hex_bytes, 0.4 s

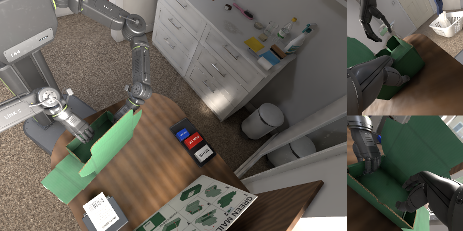R -188 774 316, 9 100 -4, 87 -10 -49, 39, tips 13 16 104, 18 66 105, 4 68 105, -11 68 102, -23 69 92. L -70 866 421, -7 99 -9, 65 12 75, 3, tips 14 -43 102, 17 -60 105, 4 -59 104, -10 -58 102, -23 -59 92. Base. Camera 888, 19 86 48, 98 -22 0

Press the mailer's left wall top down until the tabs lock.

BC97A384774B82B6BC7987F77848168008227FF8007F680C8008008008008008007FF804800800800800FFF8008008008008008008008008008008008008007EE800800800800
